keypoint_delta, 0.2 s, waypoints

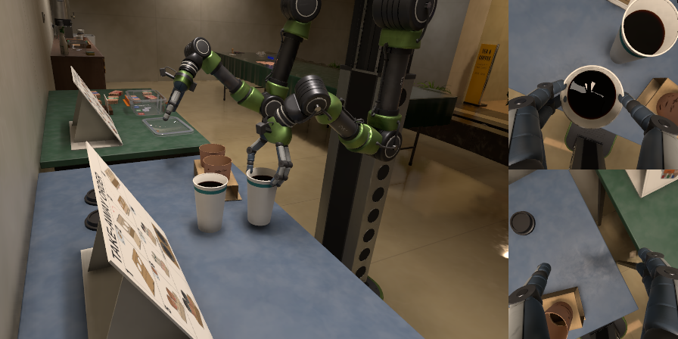R -279 318 1211, -42 91 -4, -9 0 100, 126, tips 0 -72 146, 12 72 146, -12 71 146. L 46 370 834, -23 94 -25, -73 0 69, 75, tips 0 46 145, 12 -46 147, -12 -47 147. Base. Camera 520, 3 39 92, 100 -6 0

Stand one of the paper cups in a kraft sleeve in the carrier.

R500500500t500499500i500500500m500500500 L500443502510499489488499509t500484498i500511499m500515499 B500500500
